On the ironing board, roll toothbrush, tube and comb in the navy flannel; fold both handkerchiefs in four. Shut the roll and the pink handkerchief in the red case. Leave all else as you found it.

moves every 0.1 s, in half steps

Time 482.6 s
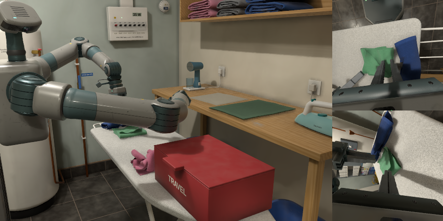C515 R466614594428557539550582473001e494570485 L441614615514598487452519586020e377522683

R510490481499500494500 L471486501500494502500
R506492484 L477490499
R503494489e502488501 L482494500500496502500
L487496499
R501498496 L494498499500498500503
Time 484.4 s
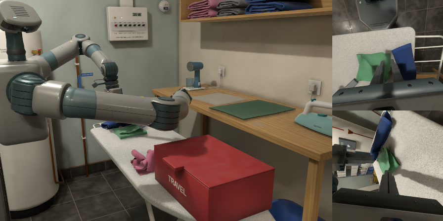C515 R467613591429559539552581473001e494567483 L435615615509600496452508587023e379518681

L483526496519506512500
L485528497519506510500
L487530499516506508500
L491532498
L493530498
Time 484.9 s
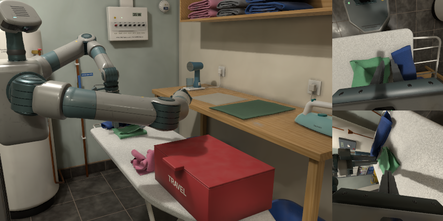C515 R467613591429559539552581473001e494567483 L433621615503600506455496589023e389517676

L495526497502502501500
L496520499e511506495
Le507504496
hold
hold
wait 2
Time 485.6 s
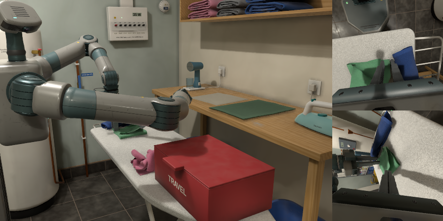C515 R467613591429559539552581473001e494567483 L432624615502600507456495590023e391519675

L498502499
hold
L498504499
L500504500
L500504500
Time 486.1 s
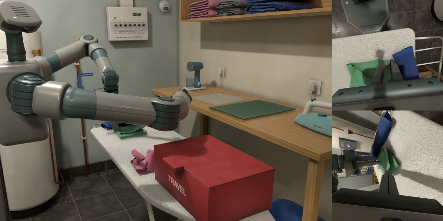C515 R467613591429559539552581473001e494567483 L432625615502600507456495590023e391520675

L498504500
hold
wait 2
L498504499495500497500
L498502499490500494500
L498502500486500493500
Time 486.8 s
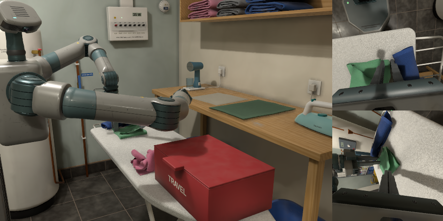C515 R467613591429559539552581473001e494568483 L432625615504600505456497590023e389521676

L498502500486500493496
L500502498488500495500
L499502496493500498491
L501500494498500499500
L501500494500500500496
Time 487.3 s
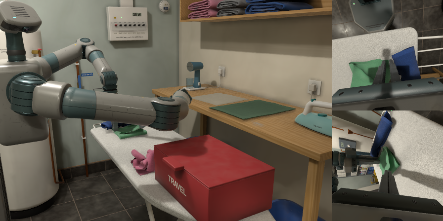C515 R467613591429559539552581473001e494568483 L432625615507600498456505590014e384523680

L501502494
L501502494500500500497
L501502494
L501500494500500500495
L501502494
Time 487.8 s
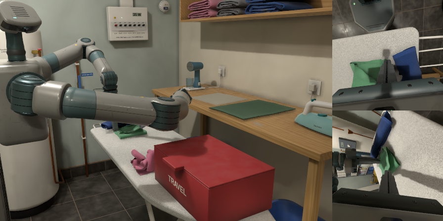C515 R467613591429559539552581473001e494567483 L433626614507600498456505590002e385523679

L501502494
hold
hold
hold
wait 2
L501498496
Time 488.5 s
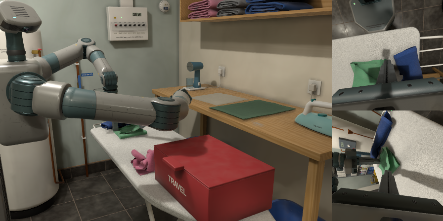C515 R467613591429559539552581473001e494568483 L433626613507600498456505590002e386523679

L501492496
R499498496 L502484493
R501498494 L502474493500500498500
R500496492 L503464489
R500496490 L505458485497500497500
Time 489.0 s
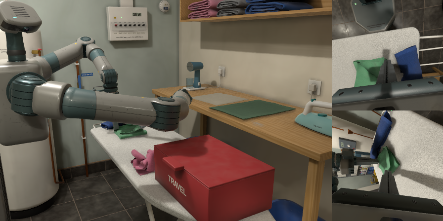C515 R468613591429559539552581473001e494567482 L434622612507600497456506590002e386521679

R499496488 L506454482495500497500
R499496486 L507456480493500498500
R498496482 L511456477493500498500
R497496480 L512460472493500498500e502480491
R497494478 L514464466493500496500
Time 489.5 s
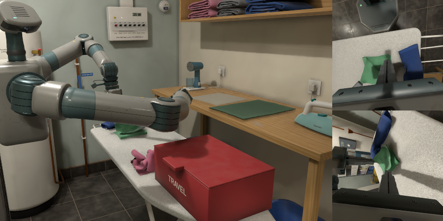C515 R468613588429559539552581473001e494567479 L436614608509599494456509589002e385518678

R497494480498500499500 L514472464493500496500
R497492486497500497500 L510490475490500494500
R495492495494498493500 L502508489488502495500
R490494502494498491500 L497526503488502495500
R488494509494498491500 L492536510490500494500
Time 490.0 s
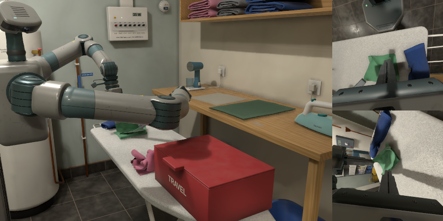C515 R467611586431562537555578471001e494565478 L438613604512598487457517589002e384519679

R488494511494500491500 L491540514490500494500
R488492511493500489500 L491540514
R490494511495500489500 L491538513493500496500e480534519
R488496511495500489500 L490534511
R492496508 L492528508495500497500
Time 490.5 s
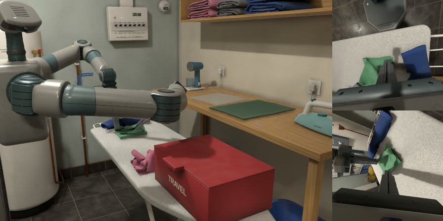C515 R465611589435568534560573468001e495561481 L436621607515597482457523588002e379526683

R493496506496500493500 L493520506
R495496503
L498504500
hold
hold
hold
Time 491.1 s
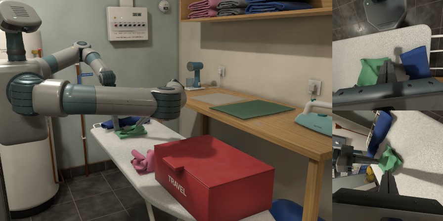C515 R464610589437570533562571467001e495559483 L436623608516597481458524587002e378528685

L498498499500500500520
hold
hold
hold
R498498500 L500494500
R497496503 L498484500
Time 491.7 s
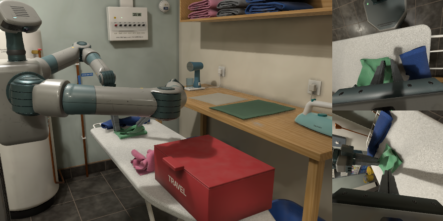C515 R464610589437570533562571467001e495559483 L436623608516597481458524587022e378528685

R492492508500500498500 L497470505498500500500
R489486515499502496500 L494456508498498500500
R484480520498502492500 L488442517496492501500
R481476525495500489500 L482432527494486501500
R480474527494500485500 L475426535492480502503e425476520
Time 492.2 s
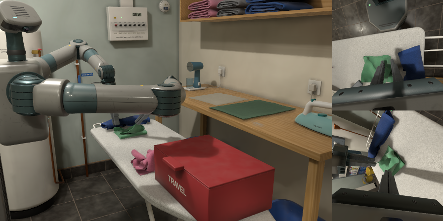C515 R463608592439572533564569466001e495556486 L434615610516597480455525585022e372525686

R478474530492498483500 L471426544490476502500e414480521
R480476527491498481500 L468434547489472505500e411486522
R481480523492498483500 L468442547485468508500
R482486519494498483500 L470450544483464508500
R483490514494498485500 L471454542483462508500
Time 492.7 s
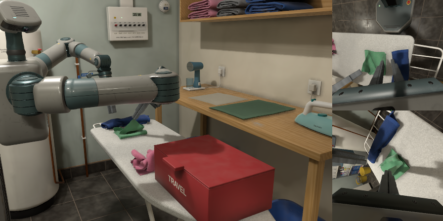C515 R459604598447580528571560463001e495547494 L429603619517595476440530575025e354522691

R484492512494498485500 L471458542483462508500
R486490510494498485500 L471460542484462510500
R486492510494498485500 L471464542482462511500
R487492507494498485500 L473468541482462511500
R485496508495498487500 L472470540481460509500
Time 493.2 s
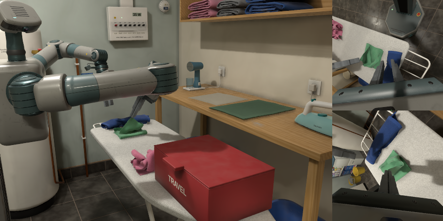C515 R456603601456586524578550462001e493541500 L423595629519593468420533550025e338526693

R485496508495498487500 L474474539483460508500e435518503
R485498508494498485500 L474476539481462509500e438518500
R483498508494498485500 L476478537482464511500
R481500507494498485500 L475478535480464513500
R481500507492498485500 L475480535480464513500
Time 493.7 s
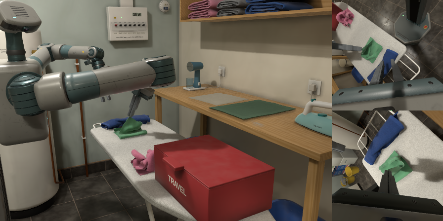C515 R453603603464591520583541461001e491535506 L419591637522590462408532523025e325530694

R479502507492498483500 L477480532479466513500
R481502507492498483500 L477482532479466513500
R479504507494498483500 L477484532479466515500
R479504505494498483500 L478486530479466515500
R479504505494498485500 L480488527479468513500
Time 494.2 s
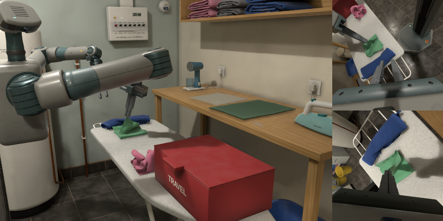C515 R449604605474595514587530460001e488529513 L414587644523586454403524496025e316535694

R478504503493498487500 L483488525480470513500
R482506502493498489500e482478535 L485492522484474510500
R486504501496498491500 L489494515488480509500
L492496508
L497496503495492503500
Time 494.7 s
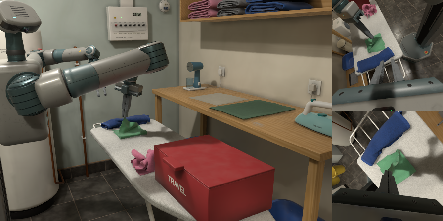C515 R446605606481598510589522461001e485525519 L412586648525582449404516477025e310539693

R497498497500500498500
hold
hold
hold
hold
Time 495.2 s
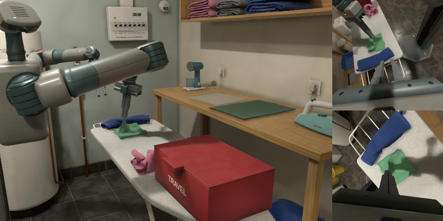C515 R446605606482598510590521461001e485524519 L412586649526582448404515476025e310539693

hold
hold
R499498496 L499498494
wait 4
R503498495500500502500 L501498494504504499500
R507496494503500505500 L503500489507508496500
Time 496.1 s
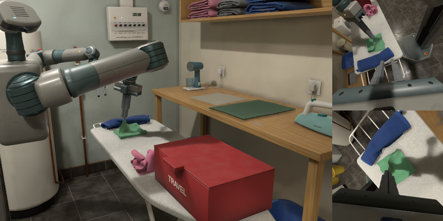C515 R446605606482598510590521461001e485524519 L411586648526582448404515476025e310539693

R510496491504500509500 L507504480511514495500
R516494488507502513500 L512506472515520492500
R517494486508502515500 L516510465519526491500e542470504
R521494485509502519500 L520512462522530490500
R521494483509502520500 L521514460524532490500
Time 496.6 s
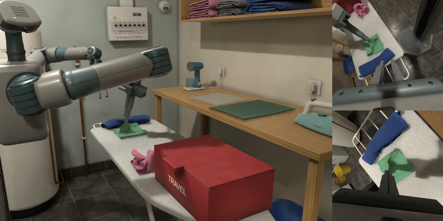C515 R449604604474595514587530461001e488529512 L414588643523586454403521491025e316535694

R522494482509502520500 L521516460524534490500
R521494483511502520500 L521518460524534488500
R521494483511502520500 L523518459524534488500
R518496481511502520500 L523518459524534488500
R518496481511502520500 L523518459524536490500
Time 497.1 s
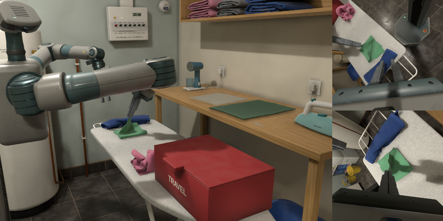C515 R453603601461590521581544463001e492537503 L419592636520591463406528518025e327529694

R518496481509504519500 L521520460525536492500e573466495
R516498482508502517500 L521520458523538492500e574466492
R514500482506502515500 L521520458521538495500e580466489
R514504482506502515500 L521520460519538495500e583470486
R514506482506502515500 L523522459520538497500
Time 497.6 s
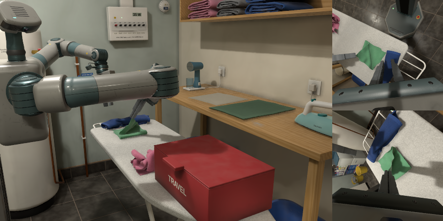C515 R457603598451583526575555464001e494544495 L423596628516595473415527545025e341522692

R514508482506502515500 L524524461520538497500
R514510482508502515500 L524526461520538497500
R512510483508502515500 L522528462520540497500
R512510483508502515500 L522532464520540497500
R513510485505502513500 L520534464520540497500
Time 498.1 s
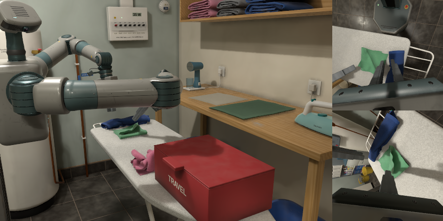C515 R460606594443576531568565466000e495551489 L428602621511598484433520572025e358518689

R513510485505502513500 L521542466520538497500e588490471
R509508487505502511500 L516538473518530498500
L510526483512520499500
hold
L499502496
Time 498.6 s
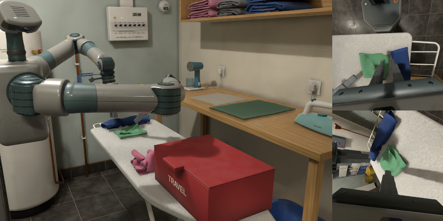C515 R462607593439572533563570467000e495556485 L431608617510599491446513583025e371517684

L498498499500500500500
L498498499
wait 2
L500500498
L500502498
L500504498
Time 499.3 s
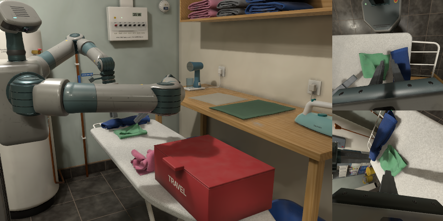C515 R462607593439572533563570467000e495556485 L431608617510599491446513583025e371517684

L500506498
hold
L498504499
hold
hold
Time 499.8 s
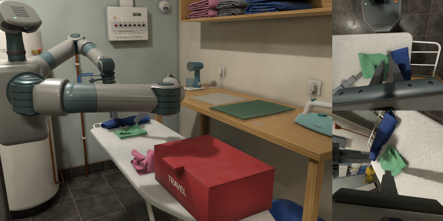C515 R462607593439572533563570467000e495556485 L431609617510599491446513583025e372517684

hold
L500498498500500500494
L499500496
L501502494500500500496
L501504494
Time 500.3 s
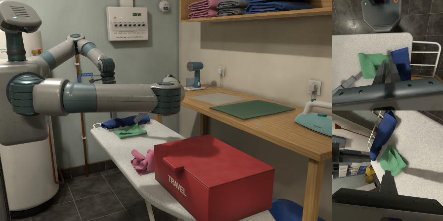C515 R462607593439572533563570467000e495556485 L431610616510599491446513583015e372518684

L502504493500500500495
L502504493
L502504493
L501504494
L501504494502500500490
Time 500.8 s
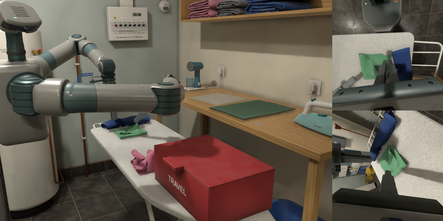C515 R462607593439572533563570467000e495556485 L432611615510599491446513583010e373518684

L501504494
L501502494
L501502494
L501504496
L499504496
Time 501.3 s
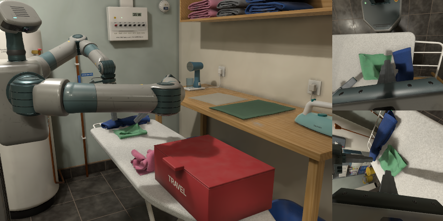C515 R462607593439572533563570467000e495556485 L432612615510599492446512583000e375518683

L500504498
hold
hold
L500500498
hold
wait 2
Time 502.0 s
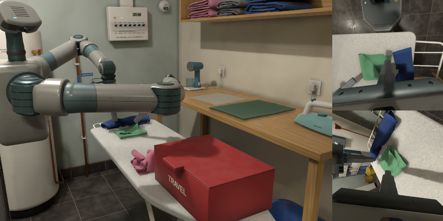C515 R462607593439572533563570467000e495556485 L433613615510599492446512583000e376519683

R502496493500500500524 L498500499500502500524
R508496490 L498502499502504500500
R518494481500500502500 L498506499504506501500
R527494475501500504500 L498508499504510501500
R535494465 L498512499507512502500
